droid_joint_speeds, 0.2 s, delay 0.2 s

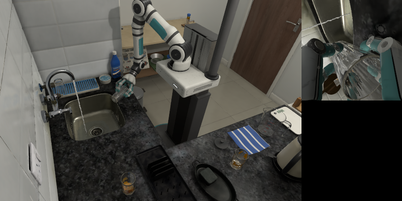R joints 63 50 133 -87 -56 -111, 391 -188 881, 74 36 -56, -58 78 -26, 64, tips 0 -39 147, 39 -15 146, 24 35 146, -22 31 148, -39 -15 146. Torso joints 763. Base. Camera 797 886 1804, -39 -64 -66, -87 49 5

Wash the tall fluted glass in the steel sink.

[0.00, -0.04, 0.03, -0.01, 0.00, 0.01, 0.58, 0.000, -0.007, -0.001, 0.000, 0.000, 0.000, 0.000, 0.000, 0.000, -0.005, 0.003, 0.003, -0.008, -0.004, 0.001, 0.000, 0.000, 0.000, 0.00]
